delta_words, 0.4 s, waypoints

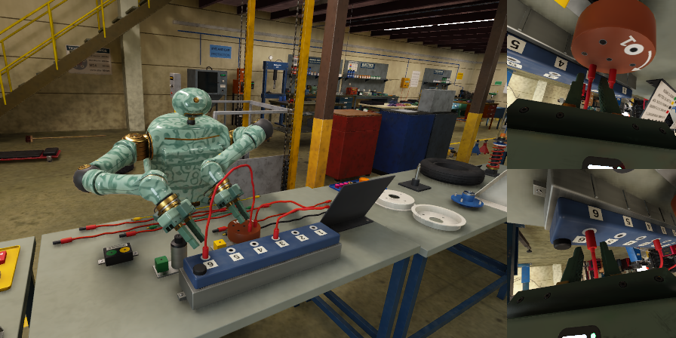R -136 481 773, 67 70 -25, 35 1 94, 29. L -7 499 966, 61 71 -36, 50 0 86, 25. Base. Camera 627, 2 31 95, 100 -6 0

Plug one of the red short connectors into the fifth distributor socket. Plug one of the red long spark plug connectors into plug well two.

R left 43 up 48 away 20 tipaway 1 ccw 2 tipleft 3 L left 30 up 49 away 32 tipaway 1 cw 3 tipleft 2
